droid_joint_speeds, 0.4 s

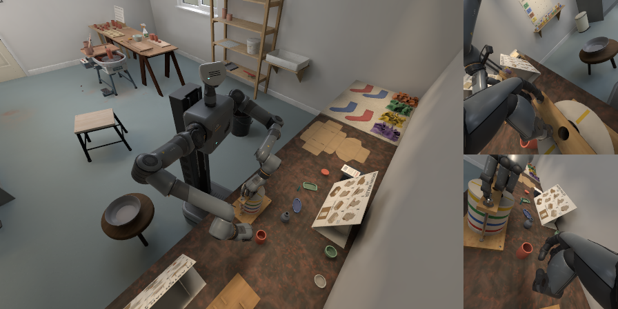R joints 37 110 -57 114 133 -34 -50, 471 -407 943, 0 2 -100, 71 70 1, 7, tips 17 30 108, 25 63 109, 6 44 75, -13 40 66. L joints 67 21 -65 101 89 -66 -31, 406 -180 957, 0 -1 -100, 42 91 -1, 34, tips 17 -14 124, 27 -85 125, 6 -44 75, -13 -40 67. Torso joints 673. Base. Camera 568 -755 1859, -31 62 -72, 88 48 4

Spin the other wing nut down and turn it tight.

[0.00, 0.01, 0.00, 0.00, 0.01, 0.00, -0.01, 0.92, 0.000, 0.000, 0.000, 0.000, 0.000, 0.000, 0.000, 0.000, 0.000, 0.000, 0.000, 0.000, 0.09, -0.23, 0.00, -0.32, 0.02, -0.01, -0.09, 0.68, 0.000, 0.000, 0.000, -0.002, 0.007, -0.002, 0.000, 0.000, 0.000, 0.000, 0.000, 0.000, 0.000, 0.000, 0.000, 0.002]
